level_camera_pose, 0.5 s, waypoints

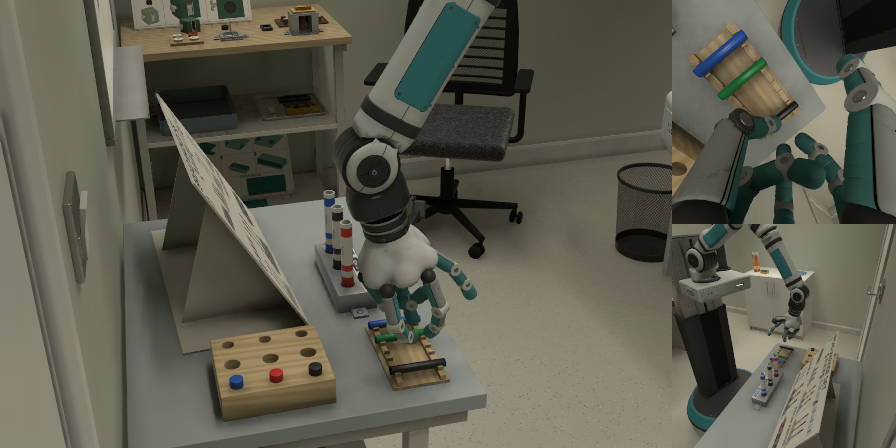R 88 628 969, 25 97 6, 21 1 -98, 24, tips 0 -18 146, 85 -28 147, 12 17 147, -12 16 146, 20 6 93. Base. Camera 714, -1 44 90, 100 3 0
R522657492525597506521501402024t500500500i500500500m500500500r500500500l500500500 B500500500

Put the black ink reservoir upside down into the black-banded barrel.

R522671492525597505521500402024
